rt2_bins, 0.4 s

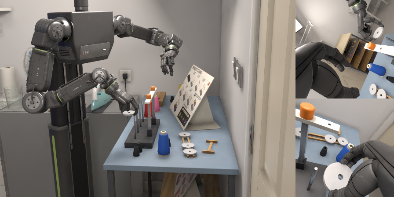R 366 -62 1022, -3 26 -96, 99 14 1, 48, tips 13 7 105, 20 67 105, 5 68 105, -8 35 48, -18 34 44. L 409 191 1155, 37 -28 -88, -5 95 -32, 40, tips 13 -13 105, 20 -65 105, 5 -66 105, -8 -33 56, -18 -33 50. Base. Camera 1265 -1146 1449, -57 78 -25, 81 59 -3

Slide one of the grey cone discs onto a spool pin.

0 124 155 123 128 128 128 150 128 128 128 128 128 128 128 128 128 128 128 128 128 128 128 128 128 128 128 128 128 129 128 128 128 128 128 128 128 128 128 128 128 128 128 128 128 128 128 128
